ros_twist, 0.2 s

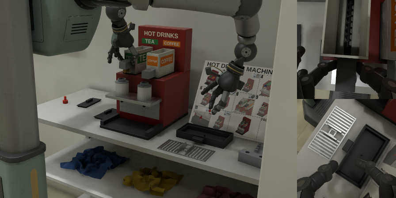R 525 -323 151, -21 35 -91, 75 65 8, 28, tips 0 -24 144, 23 102 129, 0 22 146, -23 103 129. L 510 69 274, 43 11 -90, 7 -99 -8, 25, tips 0 22 144, 23 -78 144, 0 -21 146, -23 -79 145. Base. Camera -630 -861 576, 77 56 -30, 59 -81 2

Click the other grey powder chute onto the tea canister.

right_twist: {linear: {x: -0.001, y: 0.003, z: 0.001}, angular: {x: 0.00, y: 0.00, z: 0.00}}
right_gripper: {position: 0.029}
right_thumb: {thumb_x: 0.000, thumb_y: 0.000, thumb_z: 0.000}
right_index: {index_x: 0.000, index_y: 0.000, index_z: 0.000}
right_middle: {middle_x: 0.000, middle_y: 0.000, middle_z: 0.000}
right_ring: {ring_x: 0.000, ring_y: 0.000, ring_z: 0.000}
left_twist: {linear: {x: 0.003, y: 0.010, z: -0.012}, angular: {x: -0.26, y: -0.04, z: 0.00}}
left_gripper: {position: 0.011}
left_thumb: {thumb_x: 0.000, thumb_y: 0.000, thumb_z: 0.000}
left_index: {index_x: 0.000, index_y: 0.000, index_z: 0.000}
left_middle: {middle_x: 0.000, middle_y: 0.000, middle_z: 0.000}
left_ring: {ring_x: 0.000, ring_y: 0.000, ring_z: 0.000}
cmd_vel: {linear: {x: 0.000, y: 0.000}, angular: {z: 0.00}}
